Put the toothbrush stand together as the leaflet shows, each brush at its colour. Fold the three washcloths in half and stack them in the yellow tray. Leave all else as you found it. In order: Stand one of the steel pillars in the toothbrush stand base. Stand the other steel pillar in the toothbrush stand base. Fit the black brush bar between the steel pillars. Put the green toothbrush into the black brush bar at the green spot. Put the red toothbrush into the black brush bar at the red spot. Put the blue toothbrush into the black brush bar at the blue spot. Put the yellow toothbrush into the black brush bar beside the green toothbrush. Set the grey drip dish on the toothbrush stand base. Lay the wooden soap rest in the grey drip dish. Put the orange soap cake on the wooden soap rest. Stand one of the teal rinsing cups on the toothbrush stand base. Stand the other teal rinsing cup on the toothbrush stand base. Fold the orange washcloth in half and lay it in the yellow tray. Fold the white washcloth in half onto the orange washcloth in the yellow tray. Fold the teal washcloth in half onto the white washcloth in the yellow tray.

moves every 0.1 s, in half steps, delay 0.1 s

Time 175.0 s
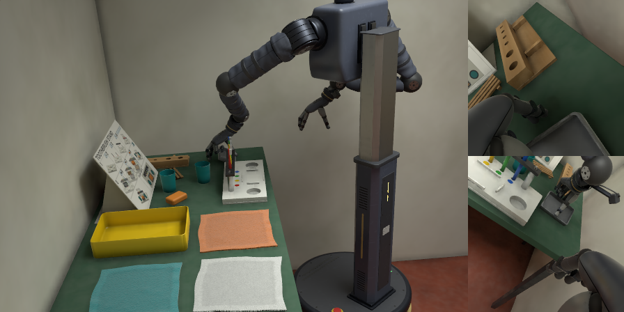C523 R576693782500600500400500507096t515488623i521606624m504606625r487607622l472604602e680649783 L470721786502600500600498502096t514517621i524397625m507397625r490460566l479460560e485622724

L497496498t502484505
L497492498t502484505
L497494498
L497492500t502492502
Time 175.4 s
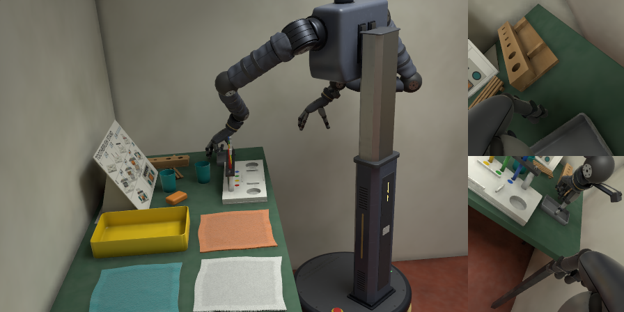C523 R576693782500600500400500507096t515488623i521606624m504606625r487607622l472604602e680649783 L470719786502600500600498502094t515506625i524397625m507397625r490460566l479460560e485621723

L498490499
L500488500t500505499
L500488500t499509498
L500488500t498509498
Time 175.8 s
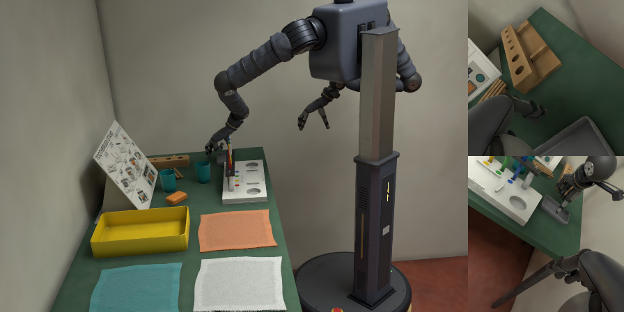C523 R576692782500600500400500507096t515488623i521606624m504606625r487607622l472604602e680649783 L470717786501600500600499502092t516504625i524397625m507397625r490460566l479460560e484620723

L500488500e493488503
L500488500
L500490500
hold
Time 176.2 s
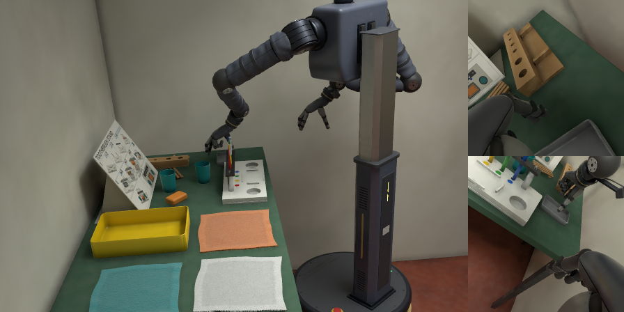C523 R576692782500600500400500507096t515488623i521606624m504606625r487607622l472604602e680649783 L470715786500600500600500502096t515509624i524397625m507397625r490460566l479460560e483619723

hold
hold
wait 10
L507502500500502500500
L514504500
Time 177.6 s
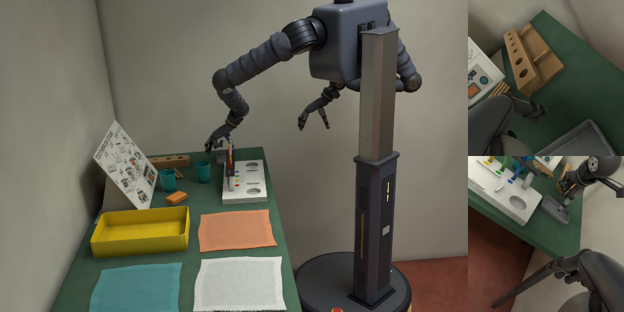C523 R576692782500600500400500507096t515488623i521606624m504606625r487607622l472604602e680649783 L470714786500600500600500502096t515509624i524397625m507397625r490460566l479460560e482618722

L520506499
L518506498
L513510499
L504514501
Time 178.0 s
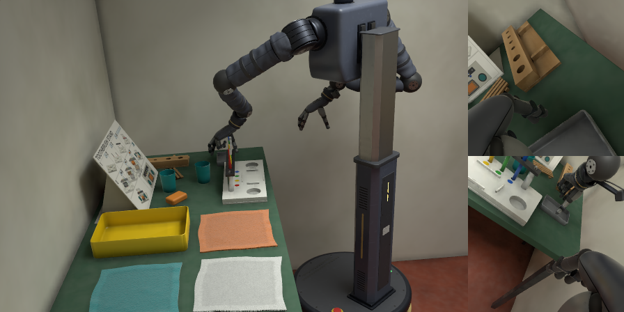C523 R576692782500600500400500507096t515488623i521606624m504606625r487607622l472604602e680649783 L474716786500600500600500501096t515509624i524397625m507397625r490460566l479460560e484620723

L499514502
L497514500
L500516500
L501516498
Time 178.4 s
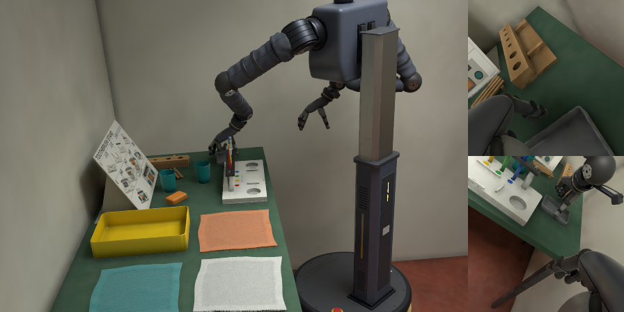C523 R576692782500600500400500507096t515488623i521606624m504606625r487607622l472604602e680649783 L474720786500600500600500501096t515509624i524397625m507397625r490460566l479460560e485622724

L501514498
L500514500
hold
hold
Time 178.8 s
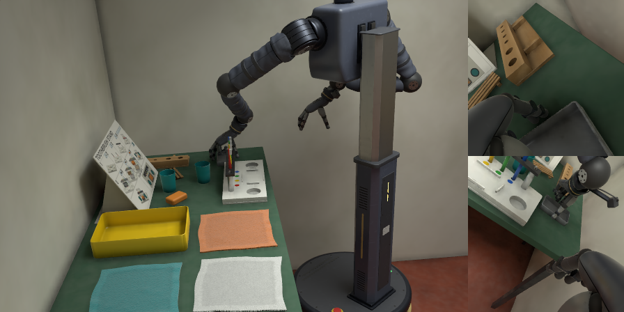C523 R576692782500600500400500507096t515488623i521606624m504606625r487607622l472604602e680649783 L474722786501600500600499501096t515509624i524397625m507397625r490460566l479460560e486624724

hold
L500502500t500496500i500504500m499504500
L501504498
Lt500497501i500499500m500502501
Li500500499m500501501
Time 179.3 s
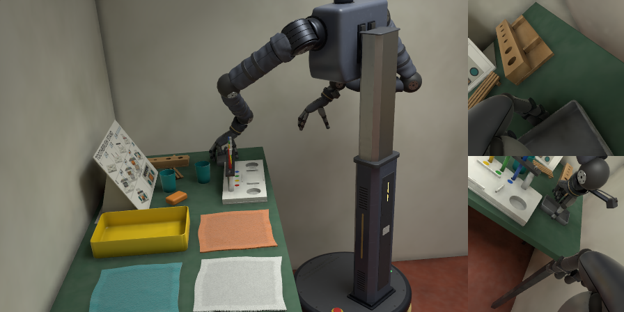C523 R576692782500600500400500507096t515488623i521606624m504606625r487607622l472604602e680649783 L474723786501600500600499501090t515506624i524401625m506400625r490460566l479460560e487624724

Li500501500
Lt500499500m500501500
Lt500498500i500504500m500503500
Li500505500m500504500
